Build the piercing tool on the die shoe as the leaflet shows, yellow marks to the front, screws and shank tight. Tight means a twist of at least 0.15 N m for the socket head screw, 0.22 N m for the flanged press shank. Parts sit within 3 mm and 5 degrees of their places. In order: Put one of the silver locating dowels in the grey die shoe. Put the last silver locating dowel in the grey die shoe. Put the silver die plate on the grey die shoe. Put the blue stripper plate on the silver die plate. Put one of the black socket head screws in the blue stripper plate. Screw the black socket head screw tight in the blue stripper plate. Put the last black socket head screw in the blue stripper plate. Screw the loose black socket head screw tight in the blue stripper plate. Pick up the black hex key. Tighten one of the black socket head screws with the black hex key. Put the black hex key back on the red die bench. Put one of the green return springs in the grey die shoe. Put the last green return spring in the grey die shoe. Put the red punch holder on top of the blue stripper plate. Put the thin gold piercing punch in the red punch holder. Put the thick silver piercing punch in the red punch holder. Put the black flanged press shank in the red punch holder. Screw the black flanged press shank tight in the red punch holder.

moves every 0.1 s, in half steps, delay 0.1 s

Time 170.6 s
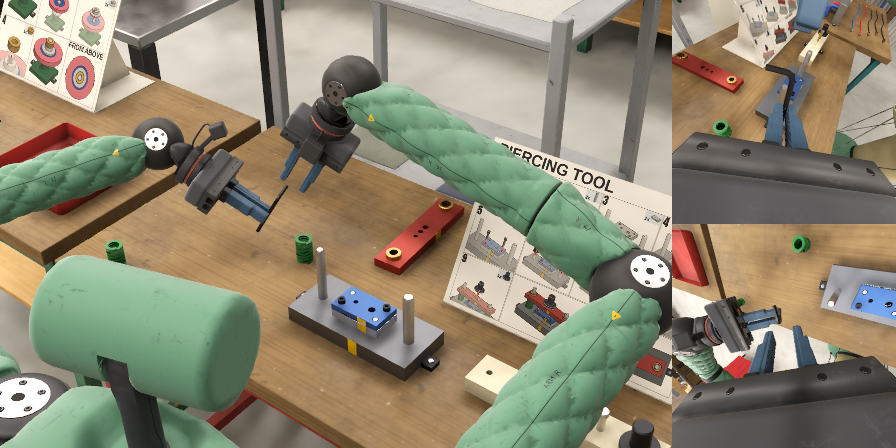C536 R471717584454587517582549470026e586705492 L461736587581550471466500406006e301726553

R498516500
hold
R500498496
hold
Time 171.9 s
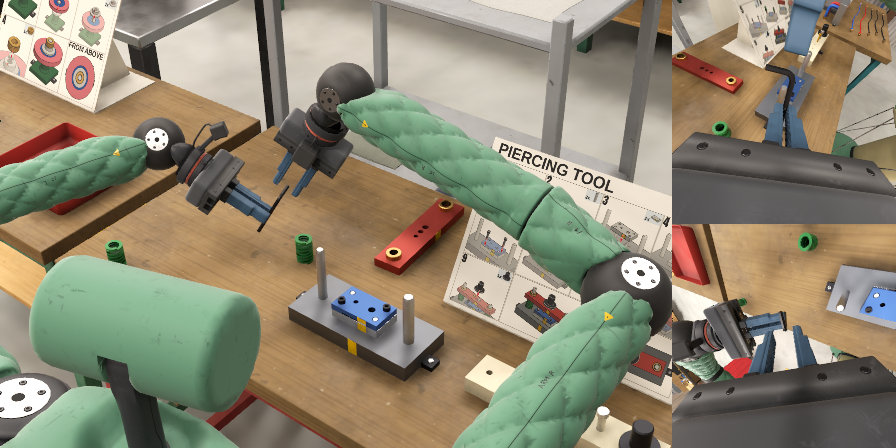C536 R470721585453586517581550471026e585707493 L461736587581550471466500406006e301726554

R488524502491516505500e491510509
R486532502494512503500e486516514
R484530502e484518516
R486524502
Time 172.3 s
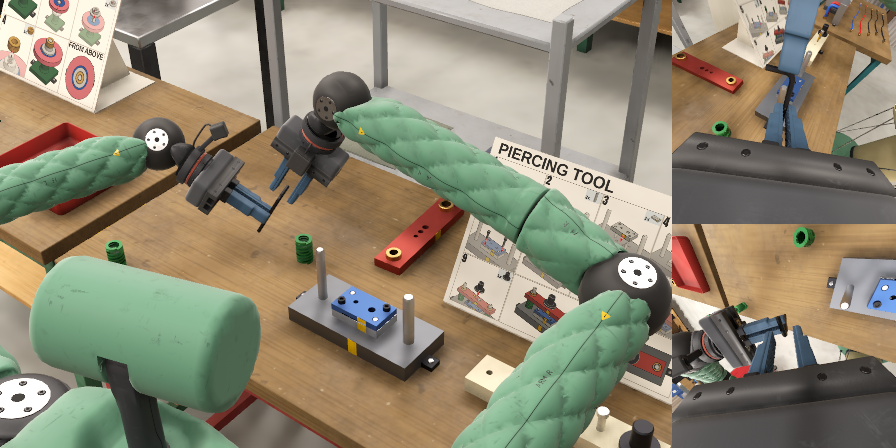C536 R467725586452586517578550462026e584708494 L461736587581550471466500406006e302726554

R490516501
R494506499
hold
hold
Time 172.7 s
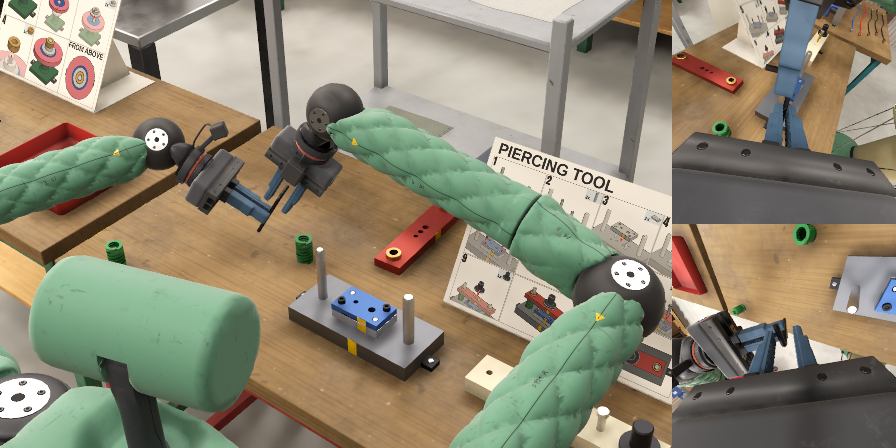C536 R465730587452586517578550462026e583710495 L461736587581550471466500406006e302726554

hold
R500496496500500500474
hold
hold
hold
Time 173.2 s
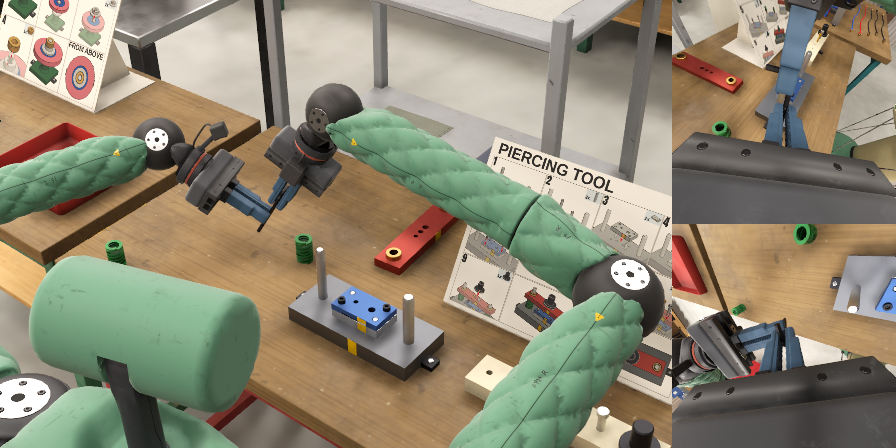C536 R465730587452586517578550462006e583710495 L461736587581550471466500406006e302726554

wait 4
L500496496500500500520
hold
hold
hold
